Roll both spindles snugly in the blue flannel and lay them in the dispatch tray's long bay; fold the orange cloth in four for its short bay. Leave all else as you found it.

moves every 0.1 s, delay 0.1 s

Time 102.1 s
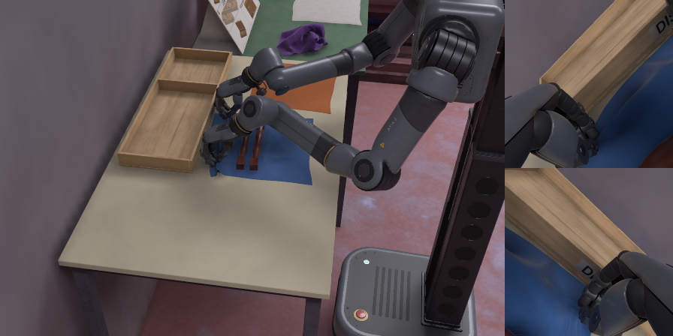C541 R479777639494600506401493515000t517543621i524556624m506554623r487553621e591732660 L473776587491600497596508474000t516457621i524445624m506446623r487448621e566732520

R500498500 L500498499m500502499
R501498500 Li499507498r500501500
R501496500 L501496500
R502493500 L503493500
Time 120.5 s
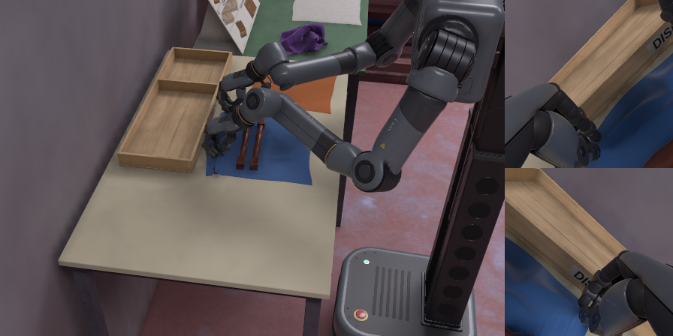C541 R481771638491599507402490515000t517543621i524556624m506554623r487552621e594733661 L474770589490600498595509471005t515465623i524444626m506444625r486442621e567732519

L499499507500502498500i501489499m500489500r499491500
L500499507500502498500
L500499507499503498500t500501500i500499500
L499498508499503498500m500499500
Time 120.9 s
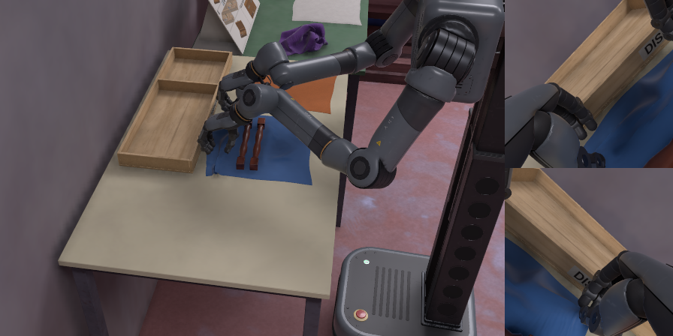C541 R481771638491599507402490515000t517543621i524556624m506554623r487552621e594733661 L474770592493600497594506467029t516476623i526430625m506431625r485431621e564731521

L499500508500503499500t500499500i500501500
L500509504
L500516501
L500515500
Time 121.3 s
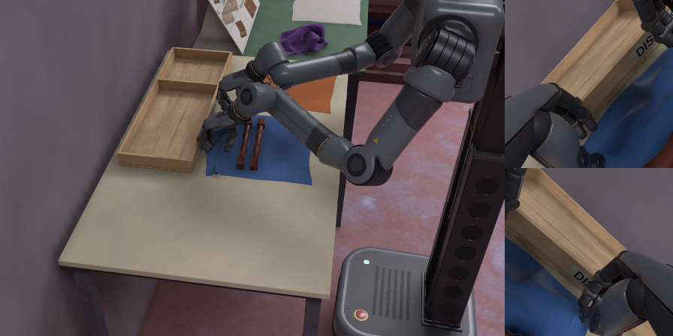C541 R481771638491599507402490515000t517543621i524556624m506554623r487552621e594733661 L474772595494600497593504464029t516476623i526430625m506431625r485431621e563731523

L500510500
L500507500
L500506499
L500506499500500499500
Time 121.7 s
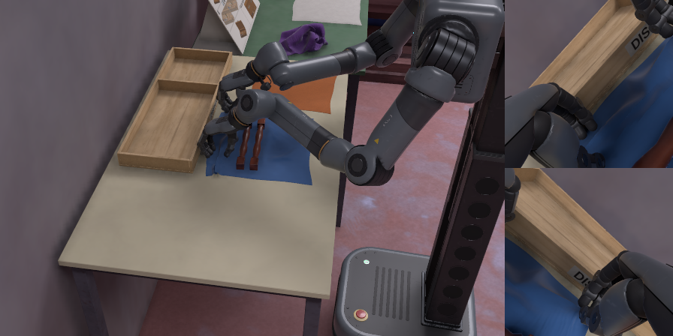C541 R481771638491599507402490515000t517543621i524556624m506554623r487552621e594733661 L474776595494600497593505464028t516476623i526431625m506431625r485431621e563731523

Lt501500501
R499501500
hold
Lt501498500i500503500m500503500r500503500
L499505499t501497500i500502500m500501500r501506500
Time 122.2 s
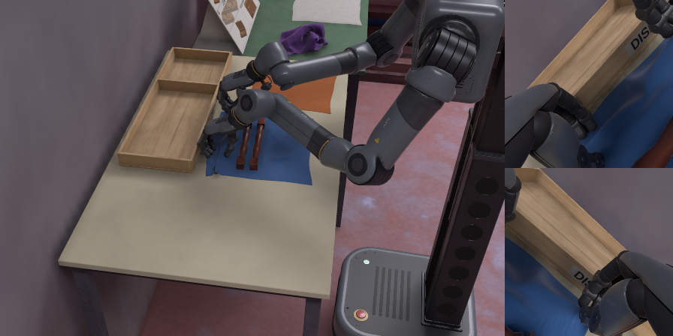C541 R481771638491599507402490515000t517543621i524556624m506554623r487552621e594733661 L474776595495600497593504464027t516475624i526431625m506431625r485431621e563731523

L498505500t501492498i500504499m500502499
L497505500500500501500t502487497i499506498m500503499r500504500
L497505500500500502500r500502500
Lt502489498i500505499m500502500
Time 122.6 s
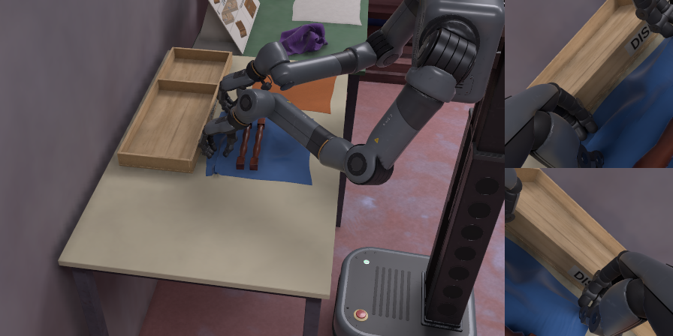C541 R481771638491599507402490515000t517543621i524556624m506554623r487552621e594733661 L474776595495600497593504464019t516470622i525435624m506434624r486437621e563731524

L498504500501500501500t501495499i500502500m500501500r500502500
L497503500501500501500t500495499i500503500m500502500r500502500
L497503500t501494498i500504499m500502499r500503500
L497503500500499501500t501494498i500504499m500502499
